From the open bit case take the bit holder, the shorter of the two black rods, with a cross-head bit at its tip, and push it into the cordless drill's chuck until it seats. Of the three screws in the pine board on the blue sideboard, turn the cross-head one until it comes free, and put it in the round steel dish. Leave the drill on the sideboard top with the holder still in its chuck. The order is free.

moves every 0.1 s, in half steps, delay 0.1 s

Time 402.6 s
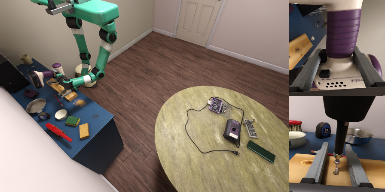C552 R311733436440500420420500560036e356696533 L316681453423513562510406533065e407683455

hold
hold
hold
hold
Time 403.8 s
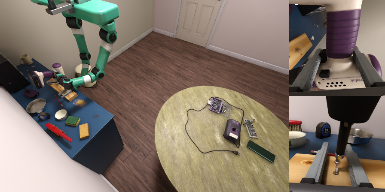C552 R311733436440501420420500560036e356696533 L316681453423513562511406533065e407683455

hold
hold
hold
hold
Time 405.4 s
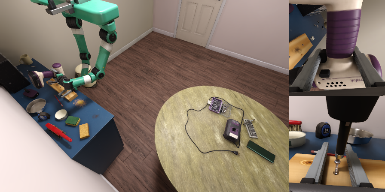C552 R311733436440500420420500560036e356696533 L316681453423513562510406533065e407683455

hold
hold
L507534502
hold
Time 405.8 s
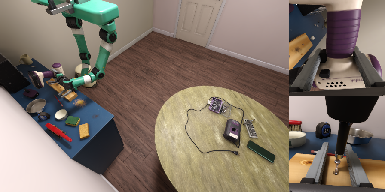C552 R311733436440500420420500560036e356696533 L316681453423513562511406533065e407683455

L507532499
hold
L507534502497500492500
hold
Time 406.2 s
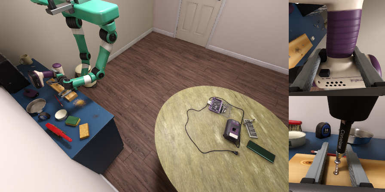C552 R311733436440500420420500560036e356696533 L317681453423513562510406533065e407683455

hold
hold
hold
hold
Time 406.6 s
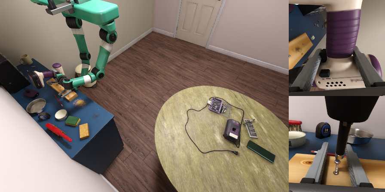C552 R311733436440500420420500560036e356696533 L316681453423513562510406533065e407683454

hold
hold
L507534502
hold
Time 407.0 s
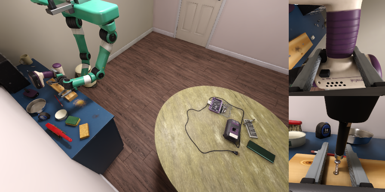C552 R311733436440500420420500560036e356696533 L316681453423513562510406533065e407683454

hold
hold
hold
hold
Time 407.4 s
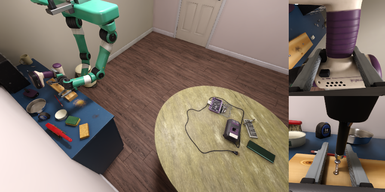C552 R311733436440500420420500560036e356696533 L317681453423513562510406533065e407683454

hold
hold
hold
hold
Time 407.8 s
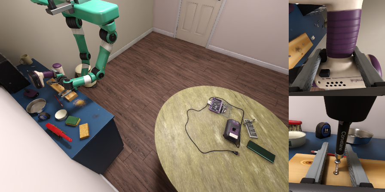C552 R311733436440500420420500560036e356696533 L317681453423513562510406533065e407683454

hold
hold
hold
hold
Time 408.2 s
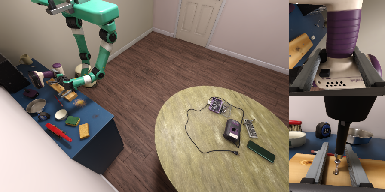C552 R311733436440500420420500560036e356696533 L317681453423514562510406533065e407683454

hold
hold
hold
L502532503495498494500
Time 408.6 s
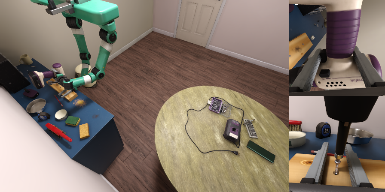C552 R311733436440500420420500560036e356696533 L317681453423513562510406533065e407683454

hold
hold
hold
hold
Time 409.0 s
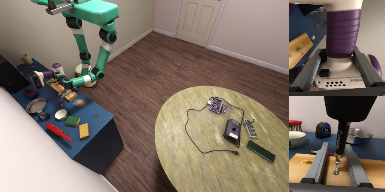C552 R311733436440500420420500560036e356696533 L317681453423514562509406533065e407683454

L505534503
hold
hold
hold
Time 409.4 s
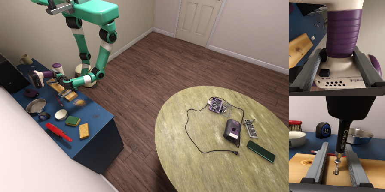C552 R311733436440500420420500560036e356696533 L317681453423514562509406533064e407683454

hold
hold
hold
hold
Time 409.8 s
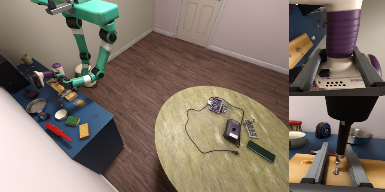C552 R311733436440500420420500560036e356696533 L317681453423514562510406533065e407683454

hold
hold
hold
hold
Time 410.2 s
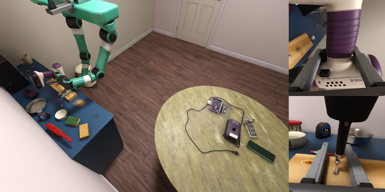C552 R311733436440500420420500560036e356696533 L317681453423514562510406533065e407683454

hold
hold
hold
hold
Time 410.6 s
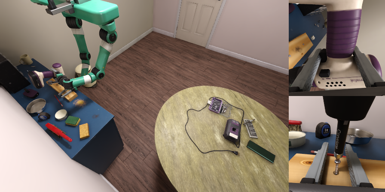C552 R311733436440500420420500560036e356696533 L317681453423514562510406533065e407683454

hold
hold
hold
hold
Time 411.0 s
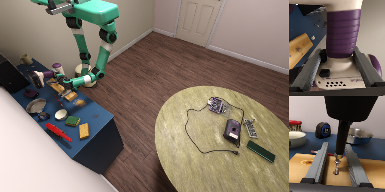C552 R311733436440500420420500560036e356696533 L317681453423514562510406533065e407683454

hold
hold
hold
hold
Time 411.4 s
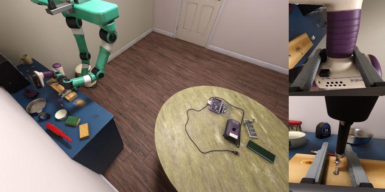C552 R311733436440500420420500560036e356696533 L317681453423514562510406533065e407683454

hold
hold
hold
hold
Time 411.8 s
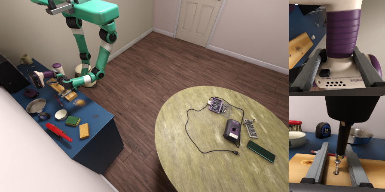C552 R311733436440500420420500560036e356696533 L317681452423514562510406534065e407683454

hold
hold
hold
hold
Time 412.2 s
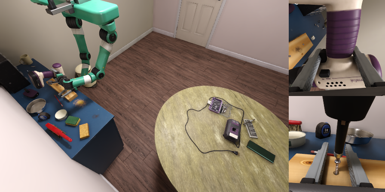C552 R311733436440500420420500560036e356696533 L317681453423514562510406533065e407683454

hold
hold
hold
hold
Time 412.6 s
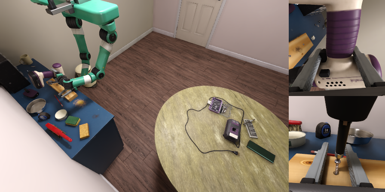C552 R311733436440500420420500560036e356696533 L317681453423514562510406533065e407683454

hold
hold
hold
hold
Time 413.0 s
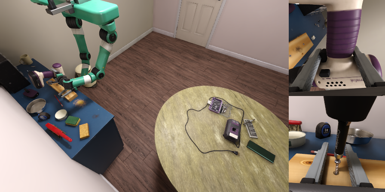C552 R311733436440500420420500560036e356696533 L317681453423514562510406533065e407683454

hold
hold
hold
hold
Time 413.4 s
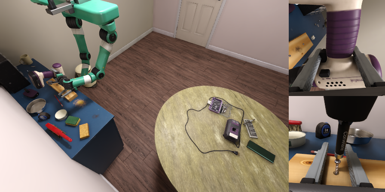C552 R311733436440500420420500560036e356696533 L317681453423514562510406533065e407683454

hold
hold
hold
hold
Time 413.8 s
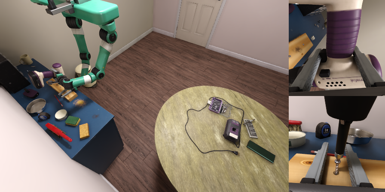C552 R311733436440500420420500560036e356696533 L317681453423514562510406533065e407683454

hold
hold
hold
hold
